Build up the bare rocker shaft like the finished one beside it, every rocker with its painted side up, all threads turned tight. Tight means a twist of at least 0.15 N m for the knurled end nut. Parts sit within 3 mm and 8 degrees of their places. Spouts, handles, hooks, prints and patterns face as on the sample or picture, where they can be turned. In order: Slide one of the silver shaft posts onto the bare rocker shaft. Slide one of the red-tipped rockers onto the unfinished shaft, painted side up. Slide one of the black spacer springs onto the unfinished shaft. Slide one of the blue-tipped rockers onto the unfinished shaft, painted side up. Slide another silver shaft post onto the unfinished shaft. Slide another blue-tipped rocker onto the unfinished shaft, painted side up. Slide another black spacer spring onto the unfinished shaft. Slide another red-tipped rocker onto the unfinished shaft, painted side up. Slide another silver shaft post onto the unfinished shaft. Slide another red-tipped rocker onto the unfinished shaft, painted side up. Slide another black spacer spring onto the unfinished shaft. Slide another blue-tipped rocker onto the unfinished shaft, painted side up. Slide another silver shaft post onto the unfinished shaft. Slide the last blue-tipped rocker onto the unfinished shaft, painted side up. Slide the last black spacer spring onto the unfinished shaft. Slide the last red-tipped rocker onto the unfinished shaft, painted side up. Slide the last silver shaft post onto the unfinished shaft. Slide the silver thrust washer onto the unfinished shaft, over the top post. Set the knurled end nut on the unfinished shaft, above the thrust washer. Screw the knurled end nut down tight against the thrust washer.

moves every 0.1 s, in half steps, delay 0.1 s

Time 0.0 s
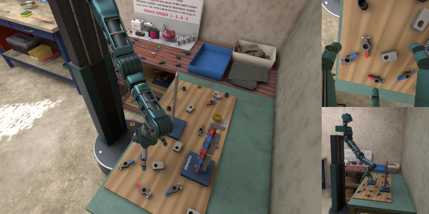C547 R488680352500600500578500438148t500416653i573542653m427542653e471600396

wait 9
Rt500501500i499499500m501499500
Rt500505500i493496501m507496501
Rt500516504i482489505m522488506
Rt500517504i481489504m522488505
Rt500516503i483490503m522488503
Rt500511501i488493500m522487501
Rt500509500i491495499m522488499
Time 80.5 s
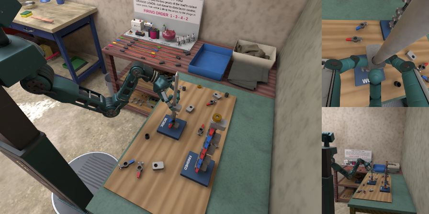C547 R516666405547573450417517447032t500475645i523514657m519489599e434678412

R500554500
R501532502t500502497
R501514502t500504497
Rt500507496
hold
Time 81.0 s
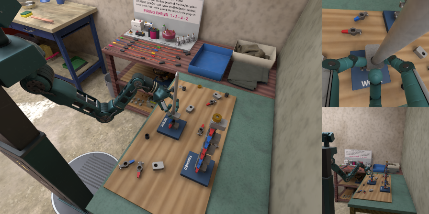C547 R516679404547573451417517447032t500472644i521512656m519489599e427684410

hold
Rt500488504i507504499
Rt500484503
Rt500483503i507504498
Rt500496501i507504498
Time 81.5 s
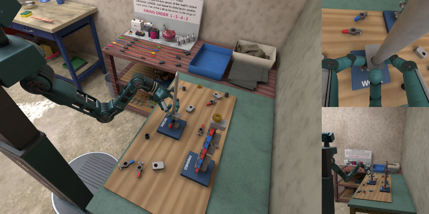C547 R516679405547573451417517447041t500464646i525515656m519489599e427684410

Rt500505501i506503498
Rt500507500i504502498
Rt500505500i501501499
Rt500503499
hold
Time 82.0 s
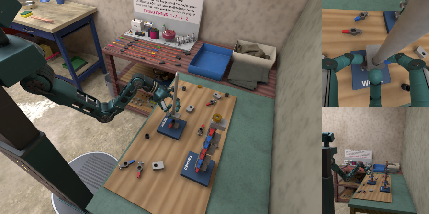C547 R516679405547573451417517447046t500464647i532518653m519489599e427684410

hold
R491500505
R478498509500498500500
R460494518500496500500
R445492524498496501500
R428494509497504504500
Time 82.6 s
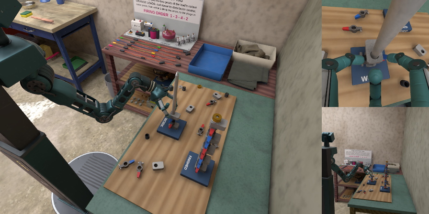C547 R511679407548573452418517445045t500466646i532518653m519489599e424686411

R420496489497512504500
R424496474499512503500
R433496469499510503500
R453498474499508503500
R472500485
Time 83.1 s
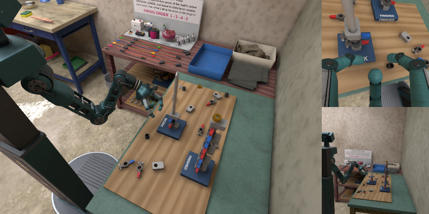C547 R492677404543573448414515450045t500466646i532518653m519489599e416691411

R487500493498502501500
hold
R500500500
hold
B500500501
B500500511
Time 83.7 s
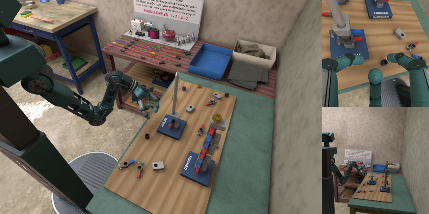C547 R488677402542573446413514452045t500466646i532518653m519489599e414692411

B500500526
B500500538
R499500503 B500500535
B500500520
R501500497 B503500505
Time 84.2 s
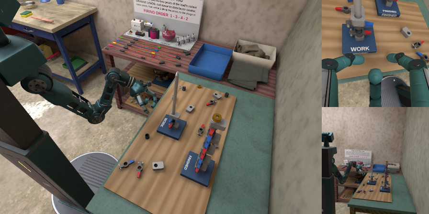C547 R485677413546573450418514444045t500466646i532518653m519489599e411692415

B510500498
B519500498
B528500499
B537500499
B544500499
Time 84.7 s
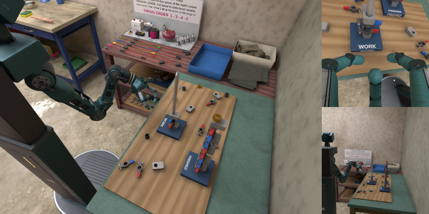C547 R487677420547573451419514444045t500466646i532518653m519489599e413692422

B550500499
B556500500
B561500500
B565500500
B568500499
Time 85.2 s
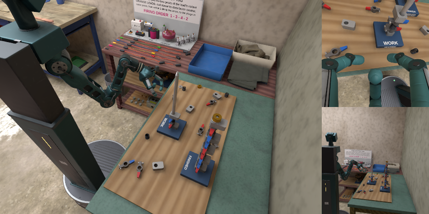C547 R496677447547573451419514444045t500466646i532518653m519489599e422692448

B570500499
B570500499
B570500500
B568500500
B566500500
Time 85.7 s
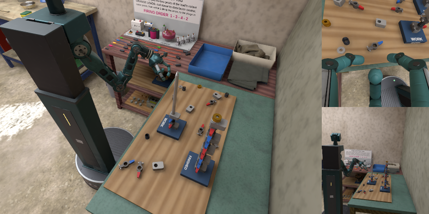C547 R508677483547573451418514444045t500466646i532518653m519489599e434692484

B562500499
B558500499
B552500500
B545500500
B538500500
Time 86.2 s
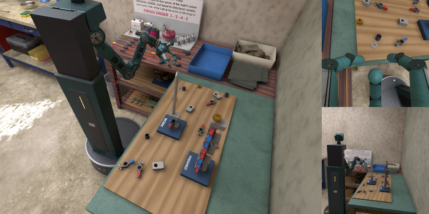C547 R519677514547573450418514444045t500466646i532518653m519489599e444692515

B531500500
B522500500
B513500500
B505500499
R498498496 B500500492
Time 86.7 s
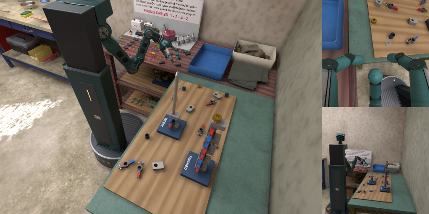C547 R524677528547573450418514444045t500466646i532518653m519489599e449692529

B499500480
B500500467
R502500499 B500500455
R502500499500502500500 B500500444
R501500497 B500500436
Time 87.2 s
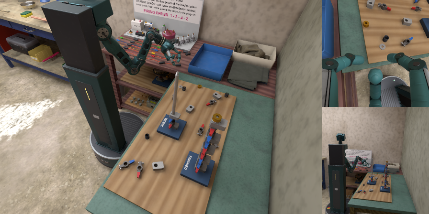C547 R526677517542573446414514452045t500466646i532518653m519489599e452692525

B500500430
B500500426
B500500424
B500500424
B500500427
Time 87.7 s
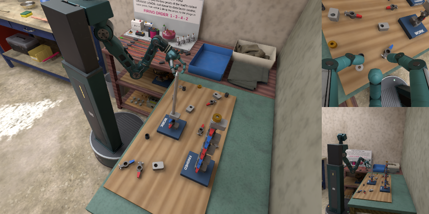C547 R529677485526573437404514477045t500466646i532518653m519489599e460692513

B500500432
B500500440
B500500450
B500500462
B500500474
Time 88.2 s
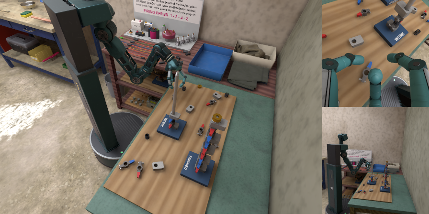C547 R523677456510573433401514501045t500466646i532518653m519489599e463692500

R499500503 B500500486
hold
hold
R499502503t500499501 B500500500
R500508509
